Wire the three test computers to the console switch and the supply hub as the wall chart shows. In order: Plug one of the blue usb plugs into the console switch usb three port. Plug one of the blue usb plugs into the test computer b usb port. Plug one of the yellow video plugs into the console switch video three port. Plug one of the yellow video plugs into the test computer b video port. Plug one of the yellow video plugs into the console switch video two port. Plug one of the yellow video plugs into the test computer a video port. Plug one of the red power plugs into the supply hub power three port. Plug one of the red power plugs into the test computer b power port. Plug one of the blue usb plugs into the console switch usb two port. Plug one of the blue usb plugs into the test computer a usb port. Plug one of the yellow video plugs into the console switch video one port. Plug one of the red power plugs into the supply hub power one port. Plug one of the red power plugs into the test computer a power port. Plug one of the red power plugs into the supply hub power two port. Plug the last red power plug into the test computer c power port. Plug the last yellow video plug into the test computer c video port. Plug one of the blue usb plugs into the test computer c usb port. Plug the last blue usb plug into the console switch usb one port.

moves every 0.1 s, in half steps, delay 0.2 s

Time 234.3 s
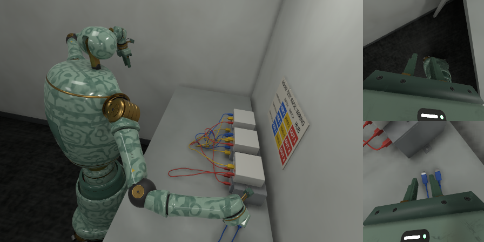C537 R564689347527588539582500443030e479647341 L419637576515598512566499425032e341599569

hold
hold
R500518500
R500536503500502500500
R500540503e496506501
R500530500e496498498
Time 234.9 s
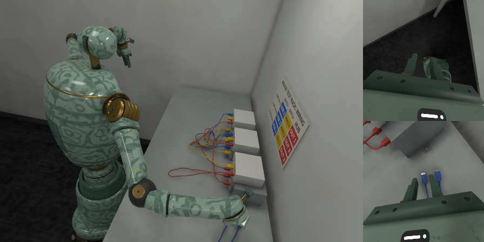C537 R565693347527588539582500443030e479648342 L419637576515598512566499425032e341599569

R499520499
R499512499
hold
hold
R500500500500500500470
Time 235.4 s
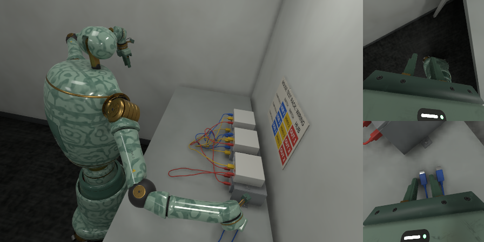C537 R565698347527588539582500442030e479648342 L419637576515598512566499425032e341599569

hold
hold
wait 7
R499470501
R497438506
R495412515
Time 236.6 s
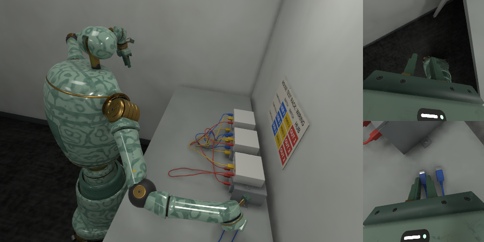C537 R564697347527588539582501442015e479647341 L419637576515598512566499425032e341599569

R494400528e496466484
R495396538e499466487
R493398545e502468490
R491404555503506500500e502468490
R490414565503518500500e496472490
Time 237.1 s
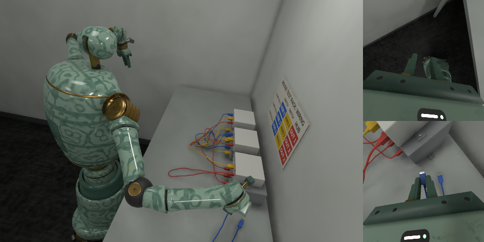C537 R564676352528588538581500442015e477640338 L419637576515598512566499425032e341599569

R488432577501532499500e492480491
R489450587501546499500e493480493
R489470590503554500500e502478496
R489488590503560500500e513474499
R489502590503562500500e524474502
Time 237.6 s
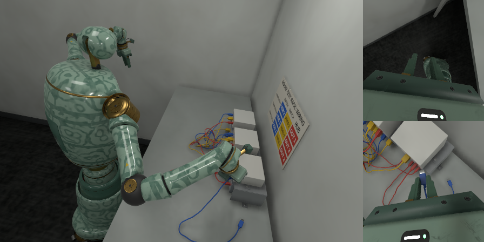C537 R562656370537588531566498425015e476634335 L419637576515598512566499425032e341599569

R488512589501562499500e542466510
R486524587501562499500e562458519
R489538582501560499500
R501558571503554500500
R517566556503548500500
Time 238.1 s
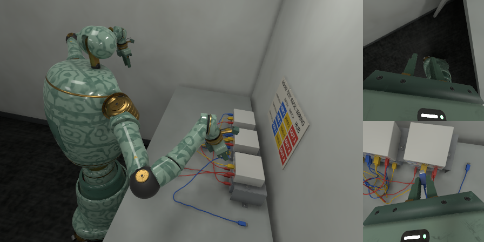C537 R559658396551586502510497401015e489623339 L419637576515598512566499425032e341599569

R530560529503532500500
R539544507500516500500
R527522496
R510506496
hold
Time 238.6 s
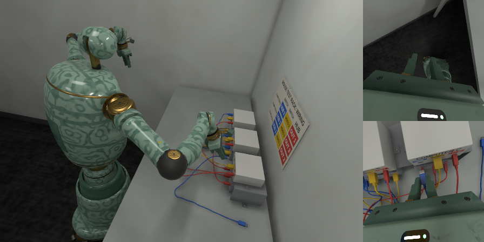C537 R565672405550585487480497402015e503618349 L419637576515598512566499425032e341599569

hold
hold
hold
R507498496501500501500
R514498495503500503500
R516498496
